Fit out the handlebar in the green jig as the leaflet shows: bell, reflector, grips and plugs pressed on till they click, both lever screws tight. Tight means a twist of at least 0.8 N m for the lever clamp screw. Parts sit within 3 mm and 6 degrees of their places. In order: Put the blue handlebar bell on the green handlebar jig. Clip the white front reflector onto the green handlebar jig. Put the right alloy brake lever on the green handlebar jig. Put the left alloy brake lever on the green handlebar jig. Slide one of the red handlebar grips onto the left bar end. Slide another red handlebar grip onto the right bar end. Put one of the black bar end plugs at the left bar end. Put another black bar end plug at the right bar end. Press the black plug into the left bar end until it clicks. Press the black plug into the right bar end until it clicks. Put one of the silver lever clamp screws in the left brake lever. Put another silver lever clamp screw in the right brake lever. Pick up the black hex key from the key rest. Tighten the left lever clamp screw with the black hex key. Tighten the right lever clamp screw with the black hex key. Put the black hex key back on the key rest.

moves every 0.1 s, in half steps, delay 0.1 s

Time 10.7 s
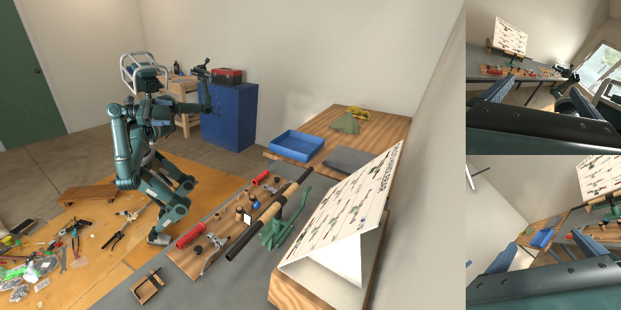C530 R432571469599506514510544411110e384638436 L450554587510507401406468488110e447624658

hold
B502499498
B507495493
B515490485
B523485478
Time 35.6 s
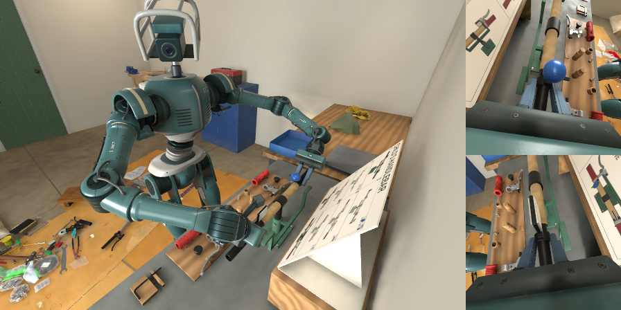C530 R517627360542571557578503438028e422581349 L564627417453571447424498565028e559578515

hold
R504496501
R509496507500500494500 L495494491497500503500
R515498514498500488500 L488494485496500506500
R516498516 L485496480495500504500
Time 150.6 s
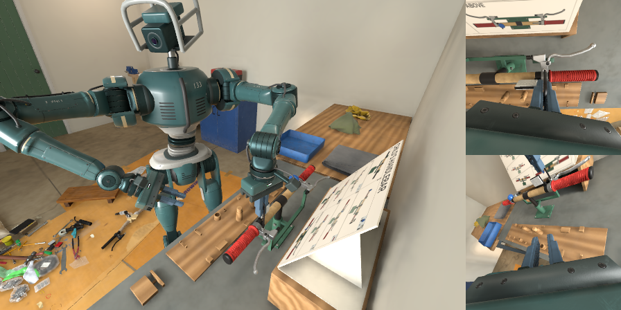C530 R460613377586549511488541410017e353541371 L518611360501600499412501452004e544546430

L515504501503616501500
L514504497502618499500
L513504495500618500500
L512506492500618500500
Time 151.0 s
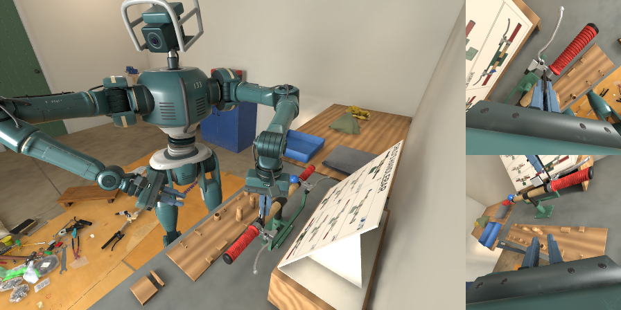C530 R460613377586549511488541410017e353541371 L521610360500600499406500534004e545548432

L511506490500618500500
L506506487502616499500
L504506486502616499500
L500506487503618501500
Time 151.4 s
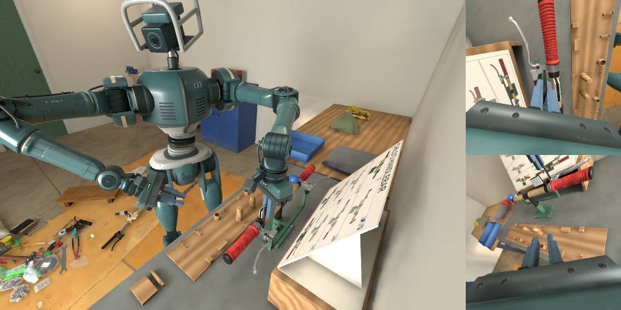C530 R460613377586549511488541410017e353541371 L523611358499600500463500593004e544549431

L498506488501616502500
L495506487501618502500
L492506488502618499500
L488506489502620499500
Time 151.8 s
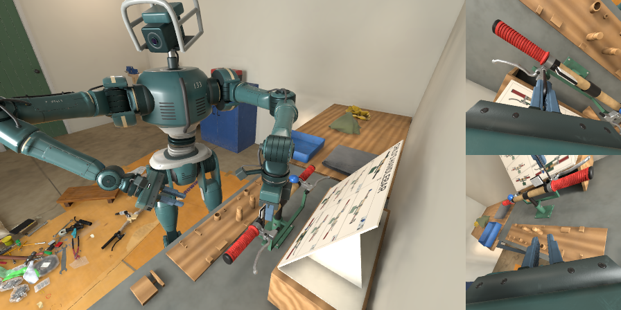C530 R460613377586549511488541410017e353541371 L523611355499600501544500590004e541550428

L487506492503618501500
L486506496503618501500
L487506498501608502500
L491506499501572502500
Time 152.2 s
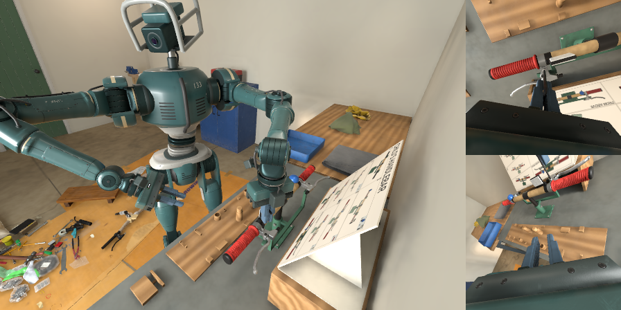C530 R460613377586549511488541410017e353541371 L521611353500600502597499526004e538551426

hold
hold
hold
L500504500500490500500
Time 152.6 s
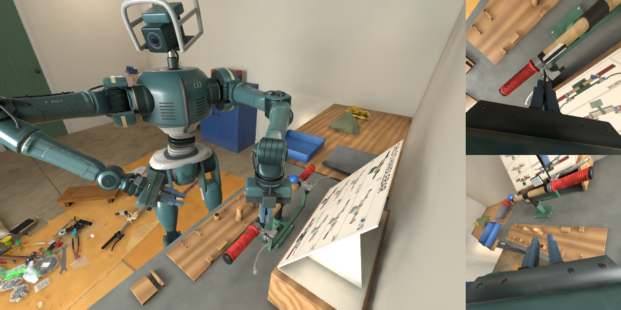C530 R460613377586549511488541410017e353541371 L520611353500600502600500495004e537551425

L501502502500482500500
L501494502500486500500
L500486500500492500500
L502486499500488500500
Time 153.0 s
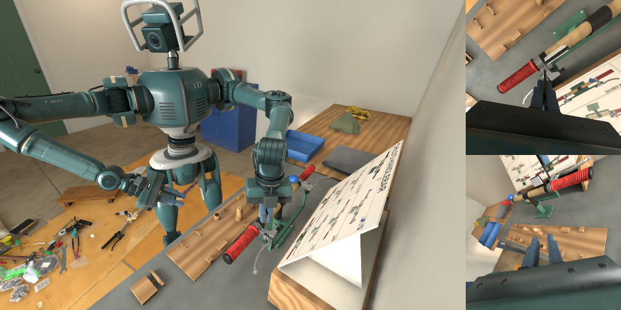C530 R460613377586549511488541410017e353541371 L520610353500600502600500503004e537551425

L504492501500474500500
L507498502500438500500
L512498504500402500500e509492507
L511500507499386498500e512492511
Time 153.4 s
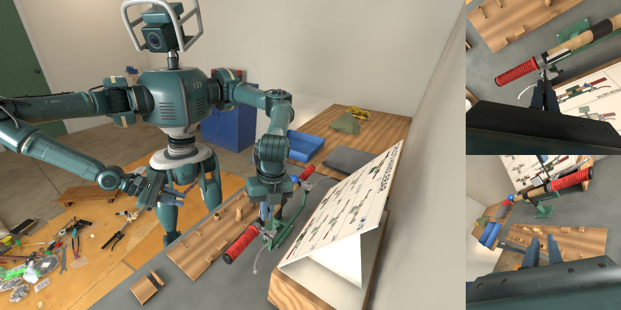C530 R460613377586549511488541410017e353541371 L521609354500600502597500526004e538550426

L511500509499382498500e515494514
L508502510500384500500e515496512
L506500513498382501500e517490513
L503500514498382501500e520494514
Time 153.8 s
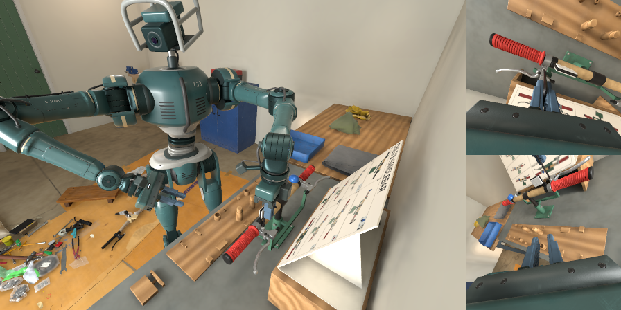C530 R460613377586549511488541410017e353541371 L523609355499600501545499589004e541549428

L501500515500382500500e515494514
L496498514500382500500e511490509
L494502513500384500500e512498511
L493496509497384499500e508490506
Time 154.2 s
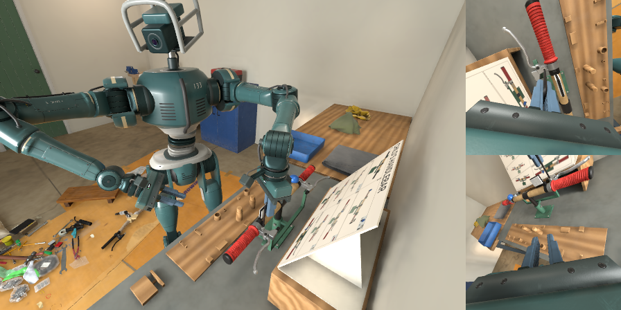C530 R460614377586549511488541410017e353541371 L523609358499600500462499592004e544547430

L489502510500382500500e503490503
L487500506500380500500e501492502
L487500505500382500500
L485500501499382498500
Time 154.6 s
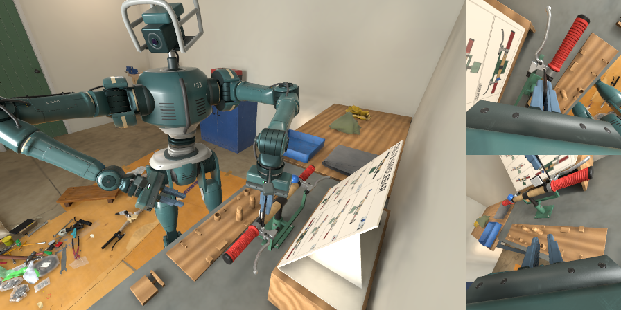C530 R460613377586549511488541410017e353541371 L521609360499600499405500532004e545545432

L487500498499382498500
L487498494498384501500
L489500491498384501500
L490500491500384500500
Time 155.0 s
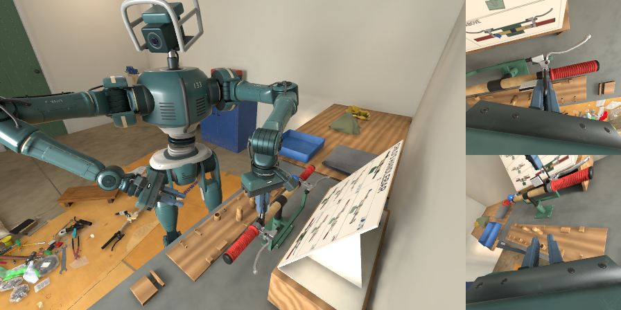C530 R460613377586549511488541410017e353541371 L518608360501600499414500449004e544544431

L492500488500382500500
L494500487499382498500
L497500486499382498500
L502500487500380500500
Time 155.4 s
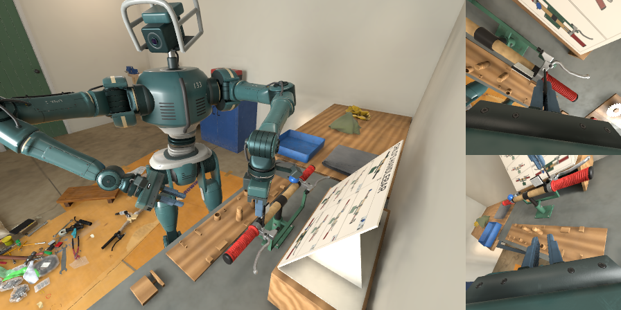C530 R460613377586549511488541410017e353541371 L516609358502600500481501402004e540544428

L504500488498390501500
L504500492500430500500
hold
L500500500500496500500
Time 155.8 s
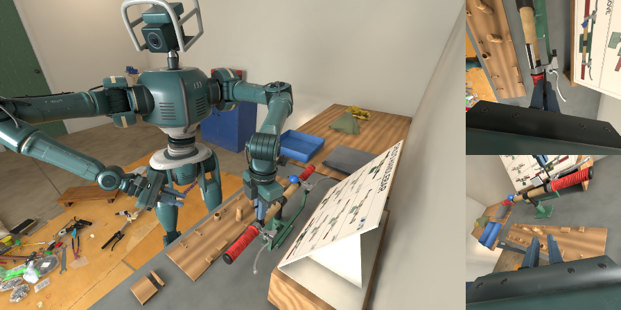C530 R460613377586549511488541410017e353541371 L517609355501600501551500414004e537544426

hold
hold
L502502499500494500500
L502504499500488500500
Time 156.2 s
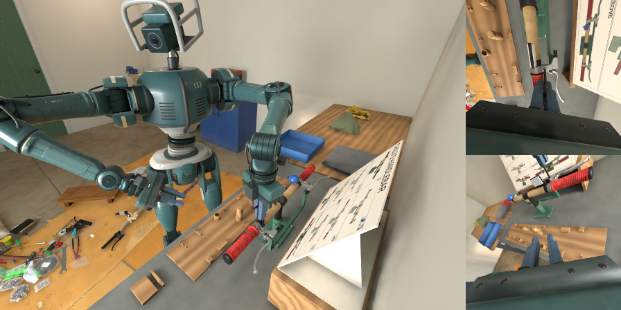C530 R460613377586549511488541410017e353541371 L517609355501600501553501415004e537544426

L502508499
L500510500
L501510502499506498500
L499508503499520498500
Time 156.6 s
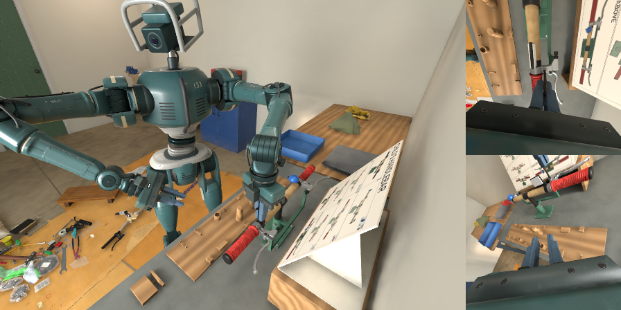C530 R460613377586549511488541410017e353541371 L517610355501600502557501418004e537545426

L498506505500558500500e506498504
L495504510501596502500
L496504514503616501500
L499504515502622499500
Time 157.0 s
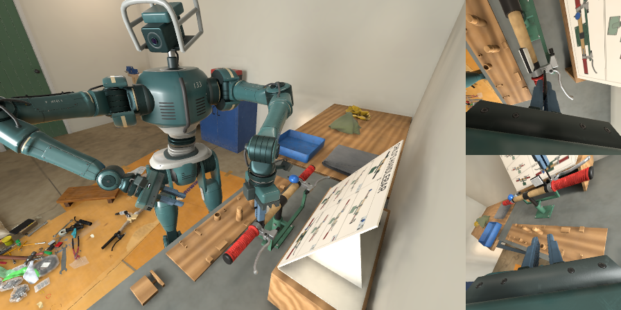C530 R460613377586549511488541410017e353541371 L517611356502600500522500402004e538544427

L503504514502622499500
L506504513503622501500
L510504511503622501500
L512504511503622501500
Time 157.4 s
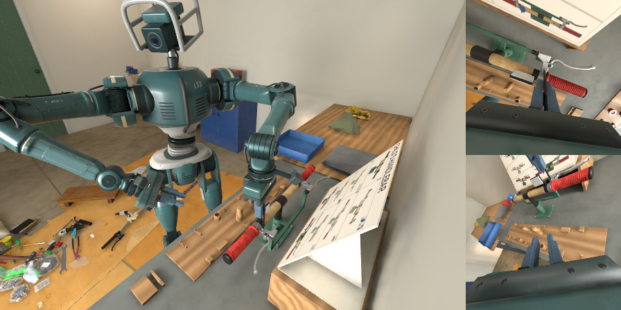C530 R460613377586549511488541410017e353541371 L517611359502600499439501420004e542545429

L513504508502622499500
L514504504502622499500
L515504501503624501500
L514504497503622501500
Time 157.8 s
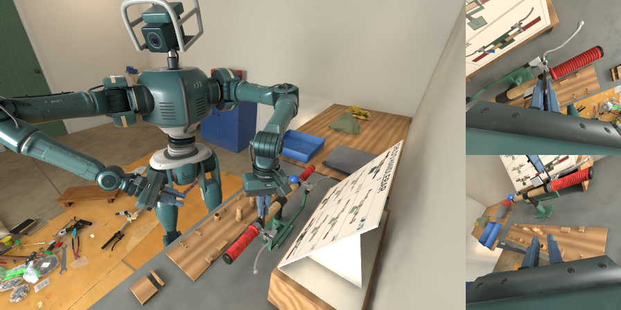C530 R460613377586549511488541410017e353541371 L520611360501600498400501496004e545547431

L513504494502622499500
L512504492500622500500
L509504489500622500500
L506504487502620499500
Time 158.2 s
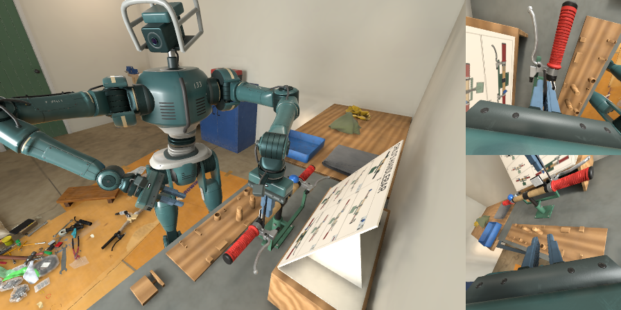C530 R460613377586549511488541410017e353541371 L522611359499600499433500575004e545548431

L504504486502620499500
L502504487502622499500
L497504486500624500500
L494504487500622500500
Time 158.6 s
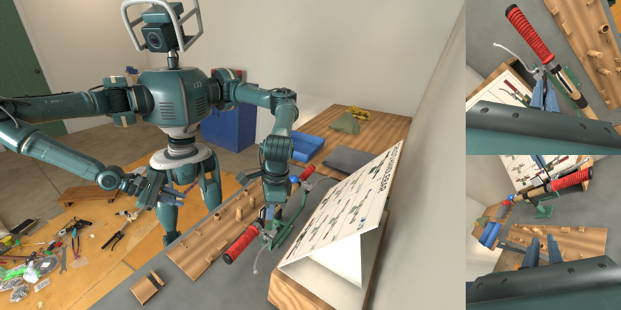C530 R460613377586549511488541410017e353541371 L523611356499600501514500599004e542550429

L492504488503624501500
L488504489502620499500
L487504494502622499500
L486504496500612500500
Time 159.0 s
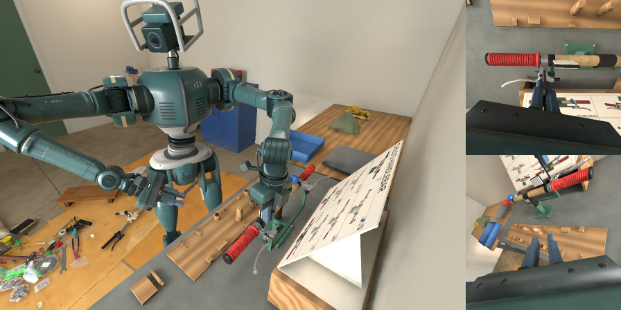C530 R460613377586549511488541410017e353541371 L522611354500600502585499552004e538551426

L491504499501564502500
L498502501501512502500
L500494500
L500486500500492500500
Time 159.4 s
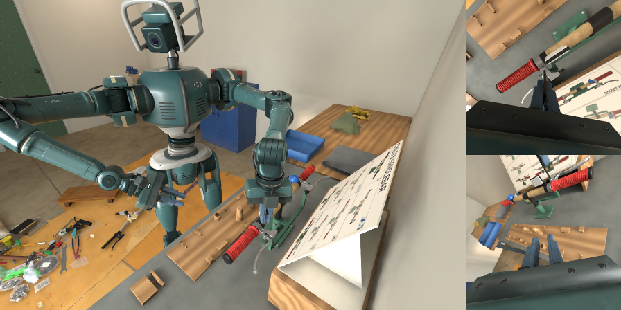C530 R460613377586549511488541410017e353541371 L520611353500600502600500507004e537551425

L500486500500488500500
L503492501500472500500
L510498503500438500500
L512498504500404500500e509492507
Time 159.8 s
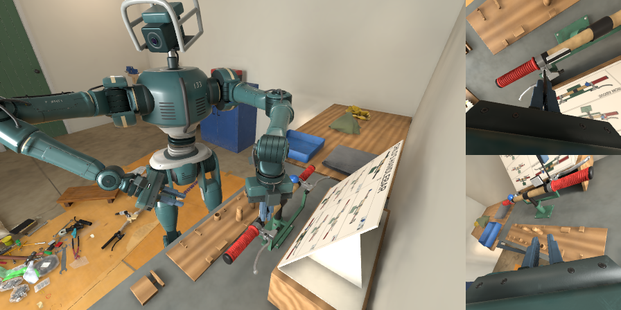C530 R460613377586549511488541410017e353541371 L520609353500600502598500518004e538550426

L511500507500386500500e510486509
L510500509499384498500e515494512
L508500512500382500500e517498513
L506498513498382501500
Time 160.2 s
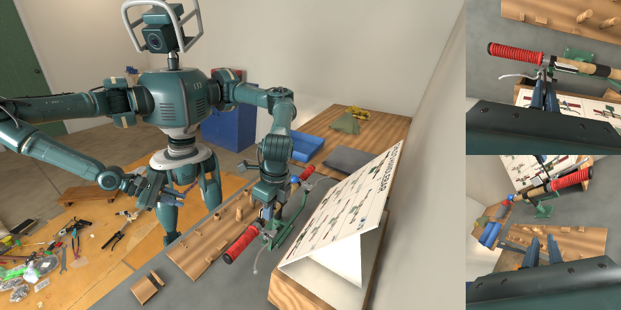C530 R460614377586549511488542410017e353541371 L523609355499600502559499581004e540549427

L503502514498382501500
L498498513497384499500
L494498513500382500500
L494500513500382500500
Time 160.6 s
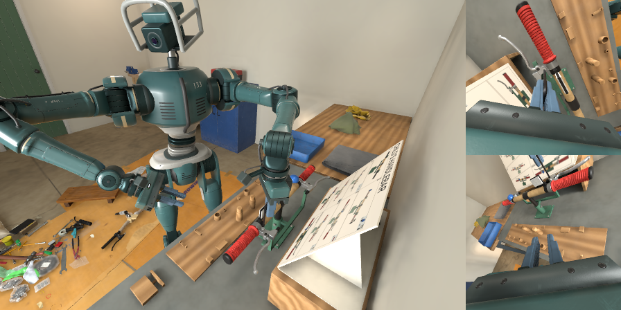C530 R460613377586549511488541410017e353541371 L523609358499600500477500597004e544548430

L491500510500384500500
L490500508500382500500
L487500506498382501500e499486498
L486500503498384501500
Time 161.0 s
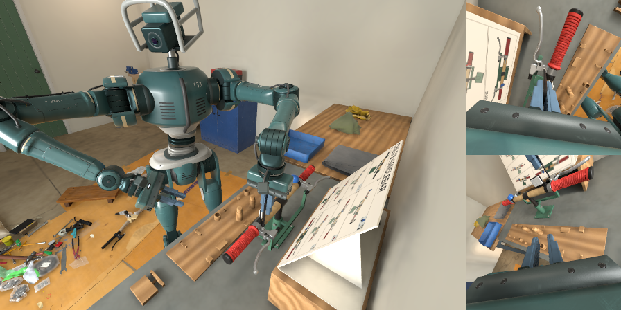C530 R460613377586549511488541410017e353541371 L521608360500600499411500546004e545546432

L485500501500384500500
L486500496500384500500
L487500494499382498500
L489500491499382498500
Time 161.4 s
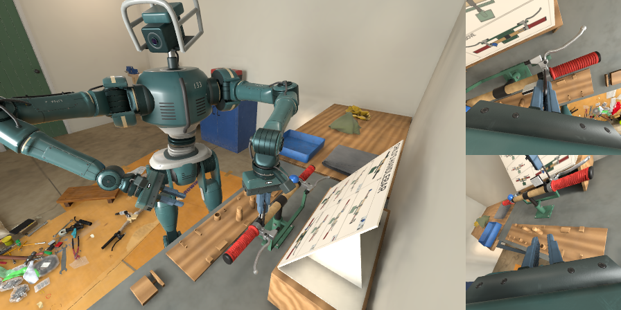C530 R460613377586549511488541410017e353541371 L519609360501600499407500464004e544544431

L490500491498382501500
L494500487498380501500
L497500486500384500500
L499500485500382500500
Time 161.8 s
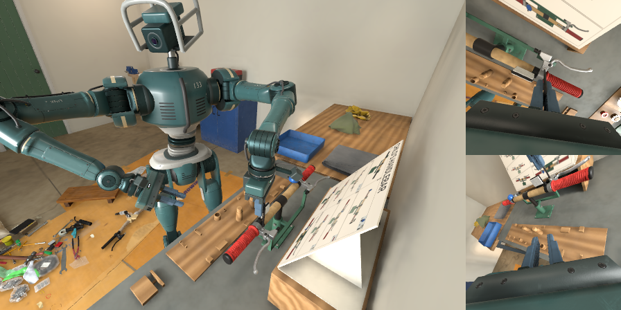C530 R460613377586549511488541410017e353541371 L517609358502600500466500406004e541544428

L502500487499382498500
L504500488497390499500
L502498493498432501500
L501500497500472500500
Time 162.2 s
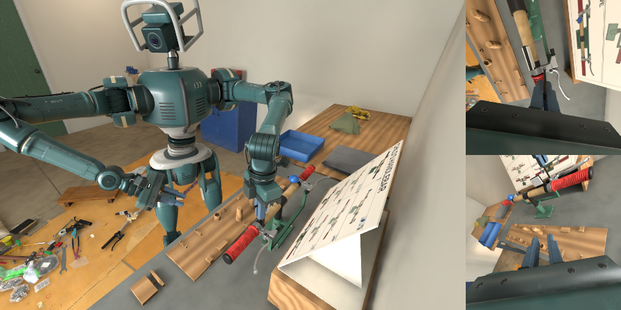C530 R460613377586549511488541410017e353541371 L517609355502600501547500412004e537543426

L500500500
L500500500500500500500
L500500500
L500502500500496500500
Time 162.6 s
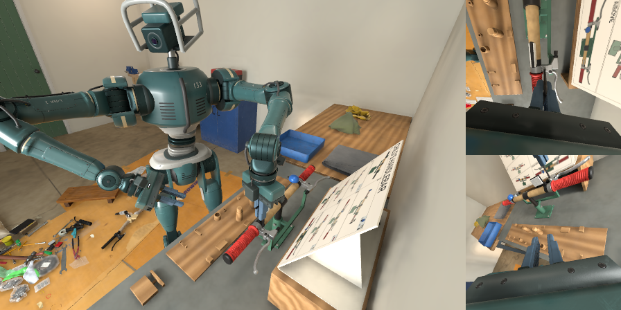C530 R460613377586549511488541410017e353541371 L517609355502600501557500418004e537543426

L500506500500494500500
L500510500
L502512499
L501510502500506500500
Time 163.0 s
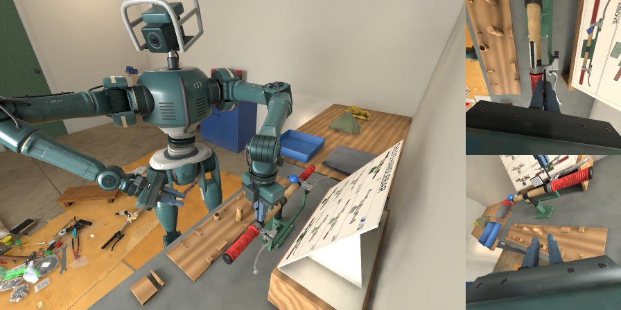C530 R460613377586549511488541410017e353541371 L517610355502600501560500420004e537544426

L499508503500520500500
L496504506500558500500e506496506
L495504510501596502500
L498504513503616501500
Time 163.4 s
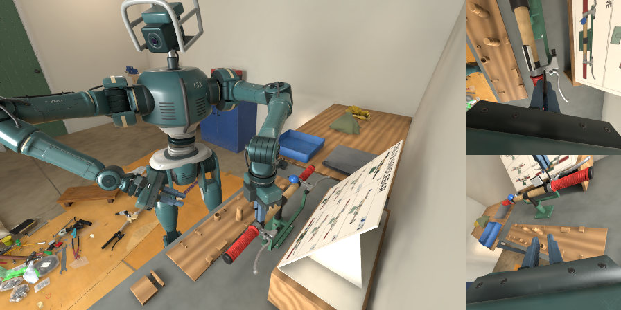C530 R460613377586549511488541410017e353541371 L517611356502600501535500406004e537544426

L501504515503622501500
L503504514500622500500
L507504514500622500500
L510504511502622499500
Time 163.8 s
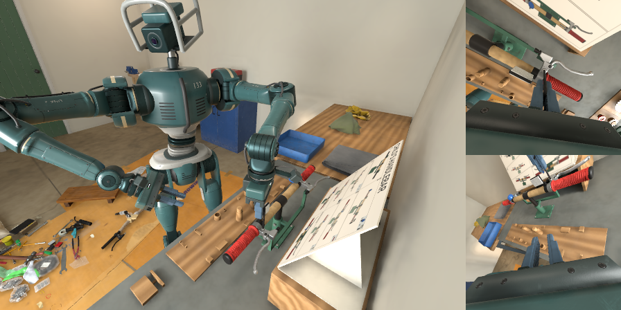C530 R460613377586549511488541410017e353541371 L517611358502600499451500413004e541545428

L512504511502622499500
L513504506502622499500
L514504504502622499500
L515504501502624499500
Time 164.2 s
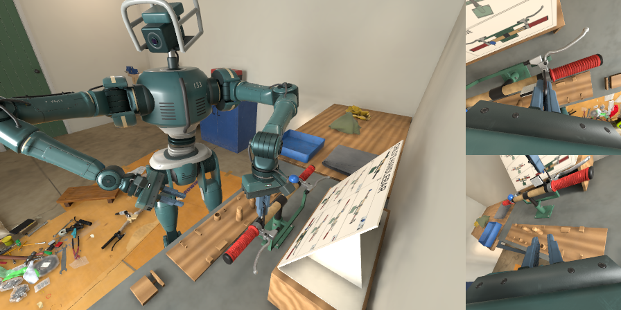C530 R460613377586549511488541410017e353541371 L519611360501600498402500482004e544546431

L516504497502622499500
L514504493502622499500
L512504492500622500500
L509504490501622502500
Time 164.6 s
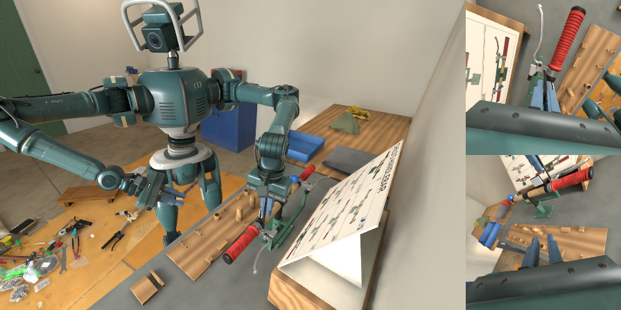C530 R460613377586549511488541410017e353541371 L522611359500600499423500564004e545548431

L508504487503624501500
L504504486502624499500
L501504485500624500500
L497506486500624500500
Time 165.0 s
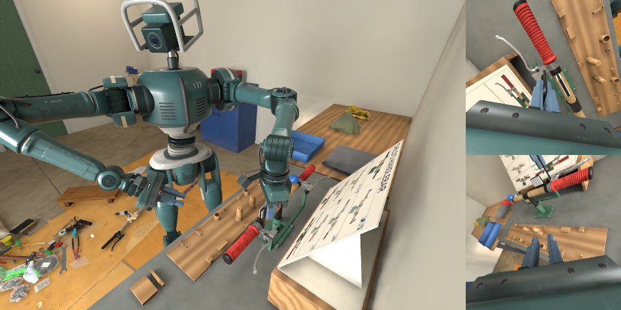C530 R460613377586549511488541410017e353541371 L523611357499600500500500600004e543550430

L494504487500622500500
L492504488500622500500
L489506491502622499500
L487506494502622499500
